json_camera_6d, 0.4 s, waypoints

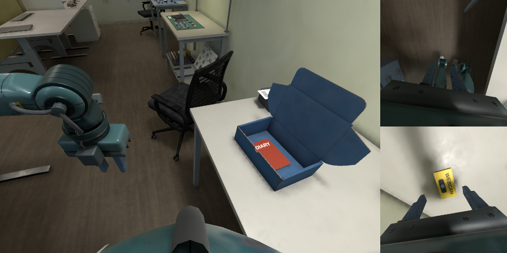R 672 184 491, 0 72 70, -93 -26 26, 90. L -177 92 404, 0 68 73, 100 0 0, 34. Base. Head 0 44. Camera 563, 0 -72 -70
{"right": {"position": [0.672, 0.184, 0.491], "rotation": [-0.365, 0.648, -0.669, -0.931, -0.257, 0.259], "gripper": 0.090}, "left": {"position": [-0.177, 0.092, 0.404], "rotation": [0.000, -0.730, 0.684, 1.000, -0.002, -0.002], "gripper": 0.034}, "base": [0.000, 0.000, 0.000], "head": [0.001, 0.769]}

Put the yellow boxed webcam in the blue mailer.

{"right": {"position": [0.672, 0.187, 0.494], "rotation": [-0.360, 0.650, -0.669, -0.933, -0.252, 0.257], "gripper": 0.090}, "left": {"position": [-0.178, 0.092, 0.404], "rotation": [0.000, -0.730, 0.684, 1.000, -0.002, -0.002], "gripper": 0.034}, "base": [0.000, 0.000, 0.000], "head": [0.000, 0.769]}
